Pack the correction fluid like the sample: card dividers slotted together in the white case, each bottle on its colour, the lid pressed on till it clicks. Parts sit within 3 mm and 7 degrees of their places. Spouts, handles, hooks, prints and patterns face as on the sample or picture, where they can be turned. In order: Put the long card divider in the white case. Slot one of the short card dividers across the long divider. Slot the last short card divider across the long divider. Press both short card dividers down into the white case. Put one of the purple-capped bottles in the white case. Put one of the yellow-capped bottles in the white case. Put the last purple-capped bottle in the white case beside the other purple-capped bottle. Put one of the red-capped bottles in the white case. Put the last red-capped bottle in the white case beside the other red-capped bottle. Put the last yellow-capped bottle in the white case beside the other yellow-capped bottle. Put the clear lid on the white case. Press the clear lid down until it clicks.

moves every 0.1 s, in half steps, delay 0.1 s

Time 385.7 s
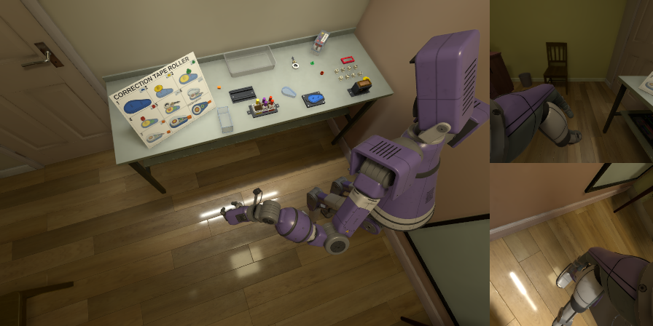C568 R710875378458585530547549427096t515488623i521606624m504606625r487607622e727749371 L493743299472583548586500551017t515475625i515431625m506456574r490460566e595729266

B493526485
B493528485
B493529484
B492529484
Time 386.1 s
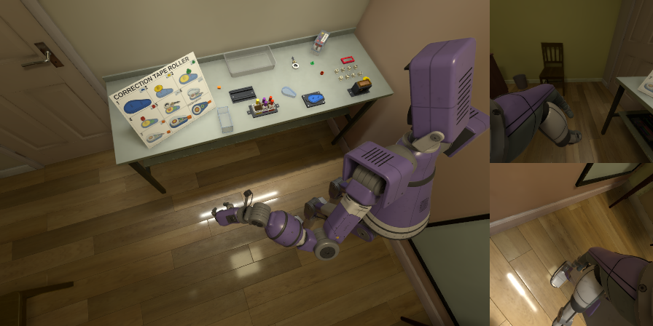C568 R704875367459585532544549425096t515488623i521606624m504606625r487607622e721749360 L483743299474583550588500547017t515475625i515431625m506456574r490460566e585729261

B492530483
B492531483
B492531482
B492532482
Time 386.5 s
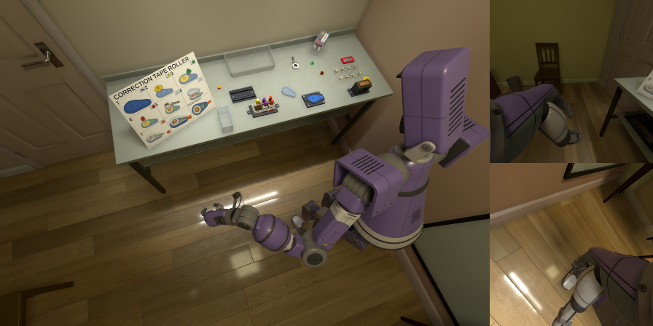C568 R696875356461585534540549423096t515488623i521606624m504606625r487607622e713749348 L472743298476583551591500542017t515475625i515431625m506456574r490460566e573729255

B491534481
B491535481
B491535480
B491535480
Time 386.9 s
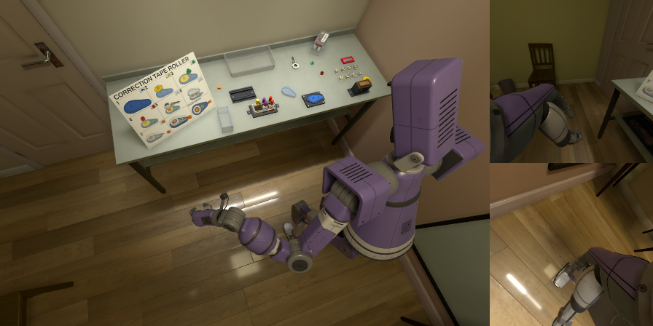C568 R689875345463585536536549421096t515488623i521606624m504606625r487607622e704749335 L462743299479583552593500538017t515475625i515431625m506456574r490460566e559729250

B491536480
B491536480
B490537479
B490538479
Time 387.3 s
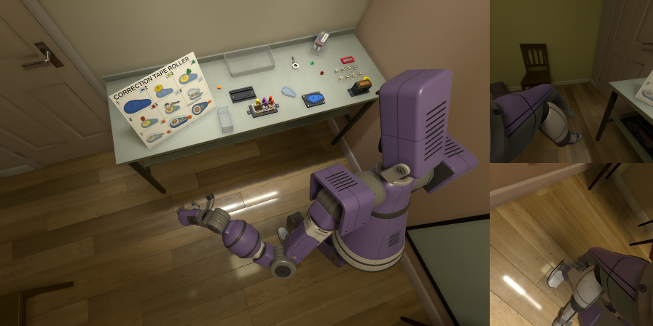C568 R678875331465585539531549419096t515488623i521606624m504606625r487607622e693749321 L449743300482583553595500531017t515475625i515431625m506456574r490460566e543729246

B490539478
B490540478
B490540478
B490541478
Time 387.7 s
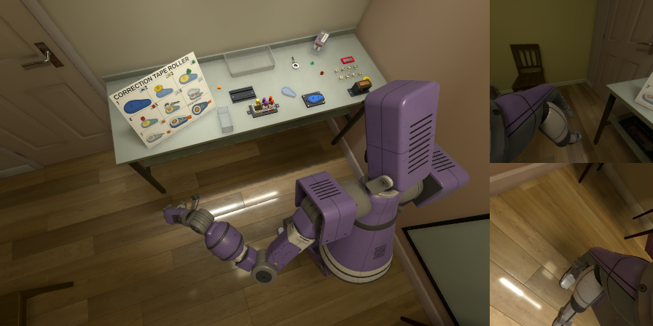C568 R667875320467585541526549417096t515488623i521606624m504606625r487607622e681749308 L437743302485583554597500526017t515475625i515431625m506456574r490460566e527729241

B490541477
B490540477
B489541477
B489542477
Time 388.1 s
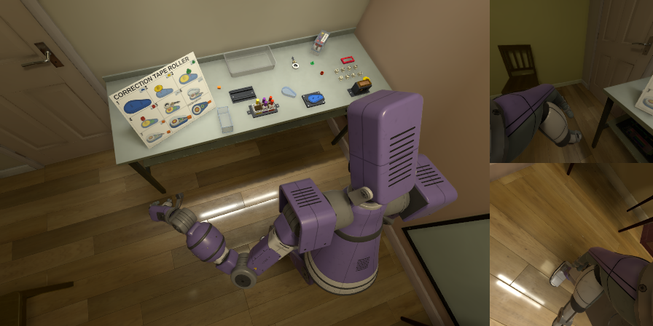C568 R653875306471585543520549415096t515488623i521606624m504606625r487607622e668749294 L422743305490583555598500519017t515475625i515431625m506456574r490460566e509729239

B489543476
B490542476
B490543476
B489542477
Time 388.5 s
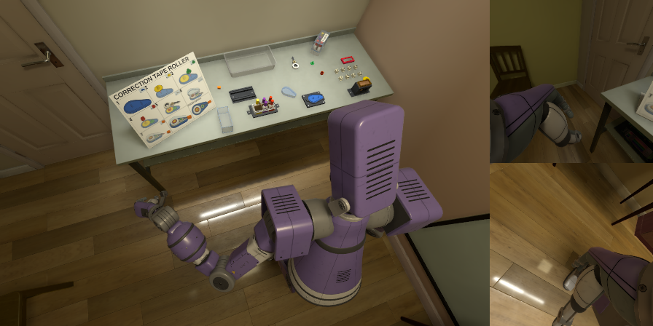C568 R638875293474585545514549414096t515488623i521606624m504606625r487607622e652749281 L408743309493583556599500512017t515475625i515431625m506456574r490460566e490729237

B489543476
B489543476
B489543476
B489543476
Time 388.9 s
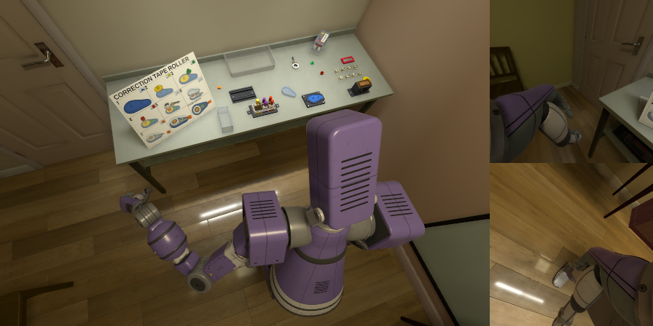C568 R623875282477585547508549413096t515488623i521606624m504606625r487607622e636749269 L394743314497583556600500505017t515475625i515431625m506456574r490460566e471729236

B489544475
B489543476
B489543476
B489543476
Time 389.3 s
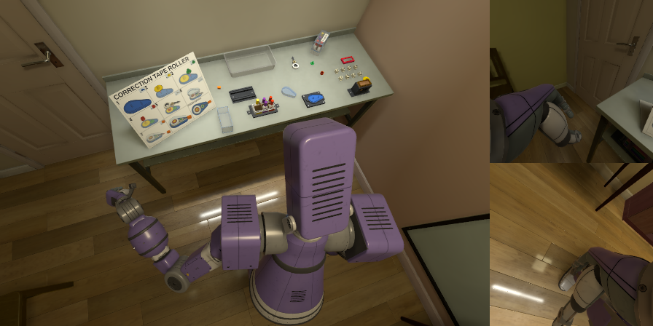C568 R607875272480585548502549413096t515488623i521606624m504606625r487607622e619749258 L381743320501583556600500498017t515475625i515431625m506456574r490460566e452729237

B490542476
B490543476
B489543476
B489543476
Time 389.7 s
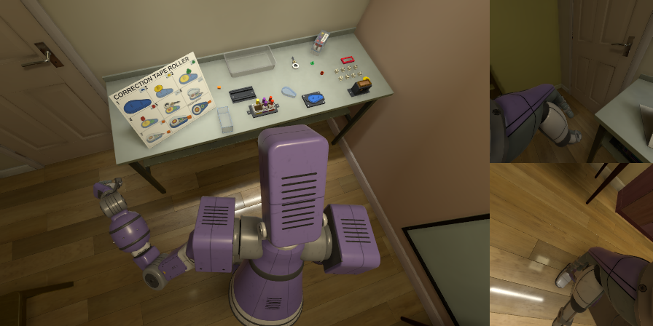C568 R590875263484585549495549413096t515488623i521606624m504606625r487607622e601749248 L368743327505583556600500491017t515475625i515431625m506456574r490460566e433729239

B489542477
B489542477
B490541477
B490542476
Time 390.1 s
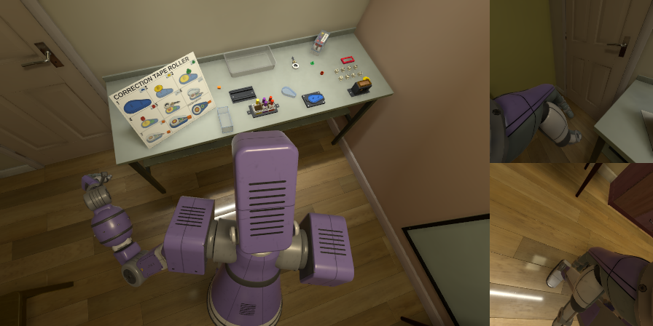C568 R575875257487585550490549414096t515488623i521606624m504606625r487607622e583749240 L357743334509583555599500485017t515475625i515431625m506456574r490460566e414729242

B490541477
B489540477
B489540478
B490540478
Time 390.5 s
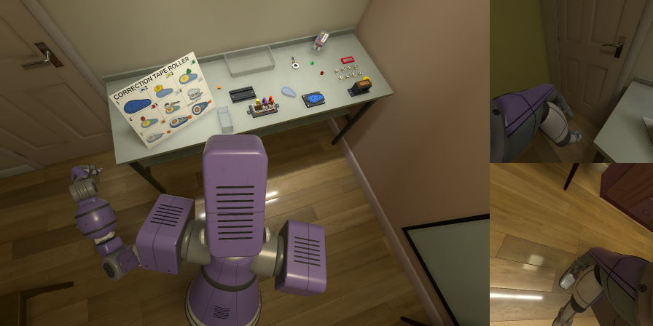C568 R558875250490585551484549414096t515488623i521606624m504606625r487607622e564749233 L346743342513583555597500478017t515475625i515431625m506456574r490460566e397729247

B490540478
B491538479
B490538478
B490537479
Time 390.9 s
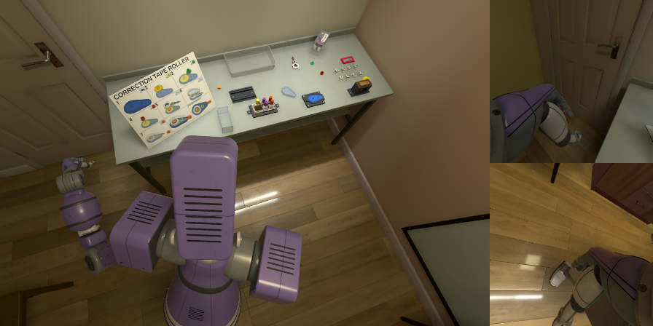C568 R539875245494585552478549416096t515488623i521606624m504606625r487607622e546749228 L334743352516583554596500471017t515475625i515431625m506456574r490460566e380729253

B490537479
B491537480
B491535481
B491536480
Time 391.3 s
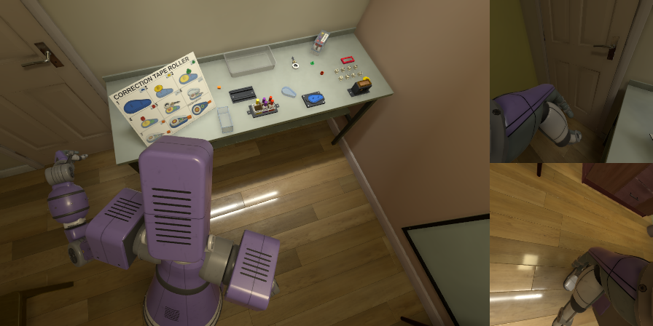C568 R523875241497585552473549417096t515488623i521606624m504606625r487607622e529749224 L325743361520583552594500465017t515475625i515431625m506456574r490460566e365729259

B491534481
B492534481
B492532482
B492532482
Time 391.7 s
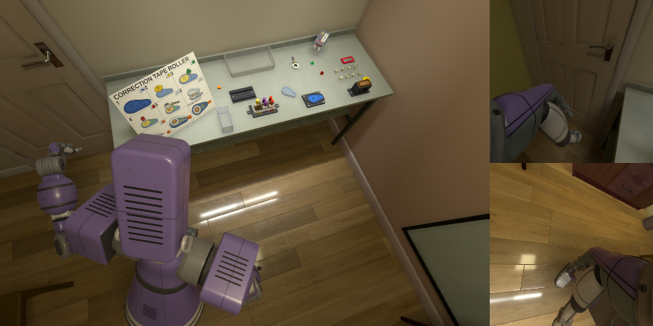C568 R508875239500585552468549419096t515488623i521606624m504606625r487607622e513749221 L317743369523583551592500460017t515475625i515431625m506456574r490460566e351729265

B492532482
B492531483
B492529484
B492529484
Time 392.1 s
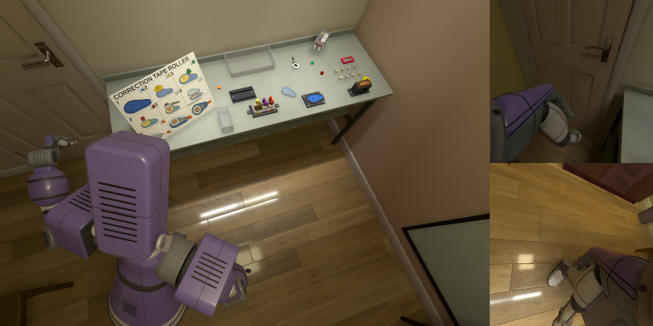C568 R494875237503585552464549421096t515488623i521606624m504606625r487607622e498749219 L310743378525583550589500455017t515475625i515431625m506456574r490460566e338729272

B493528484
B493527484
B493526485
B493525486
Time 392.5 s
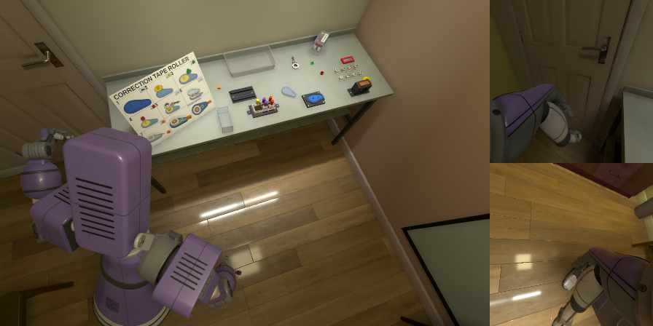C568 R481875237505585552461549422096t515488623i521606624m504606625r487607622e485749218 L304743385528583549587500451017t515475625i515431625m506456574r490460566e328729279

B494524487
B494523488
B494522488
B495521488
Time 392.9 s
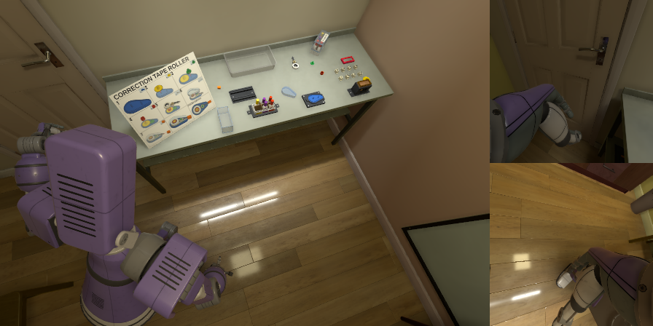C568 R471875237507585551458549424096t515488623i521606624m504606625r487607622e473749218 L300743392529583548585500448017t515475625i515431625m506456574r490460566e318729285

B495519489
B495518490
B495517490
B496517490
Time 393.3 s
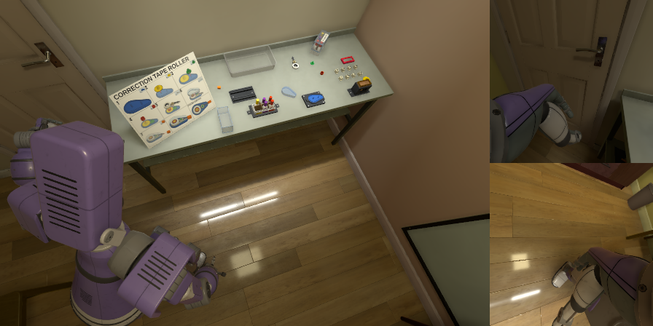C568 R462875237509585551455549425096t515488623i521606624m504606625r487607622e464749218 L296743397531583547583500445017t515475625i515431625m506456574r490460566e311729290

B496516491
B496515492
B496513493
B497512494
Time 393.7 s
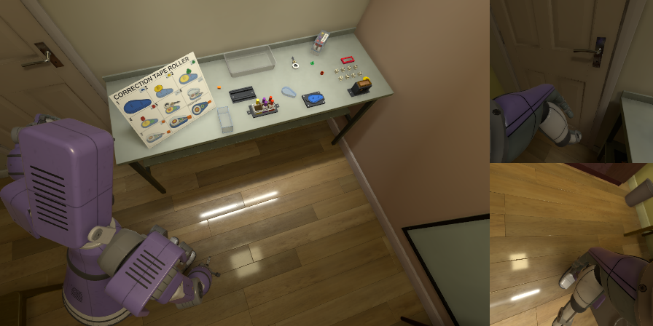C568 R455875237510585551453549427096t515488623i521606624m504606625r487607622e456749219 L293743402532583546582500443017t515475625i515431625m506456574r490460566e306729294

B497511494
B498509494
B498508495
B498507496
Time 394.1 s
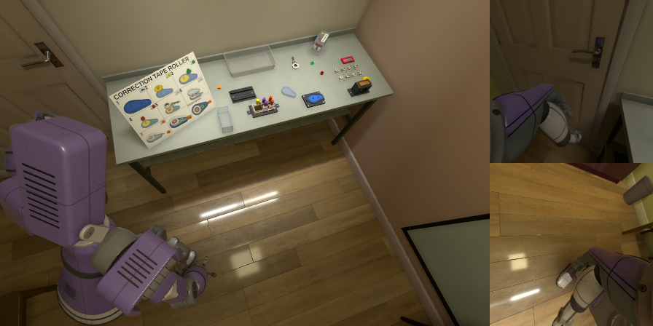C568 R451875237511585551452549427096t515488623i521606624m504606625r487607622e451749219 L292743405533583545581500441017t515475625i515431625m506456574r490460566e302729297

B498506497
B498505497
B499504498
B500503498
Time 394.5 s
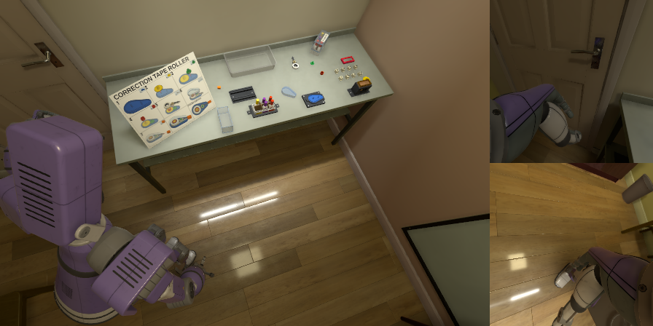C568 R448875238511585551451549428096t515488623i521606624m504606625r487607622e448749219 L291743407533583545581500441017t515475625i515431625m506456574r490460566e300729299

hold
hold
hold
hold
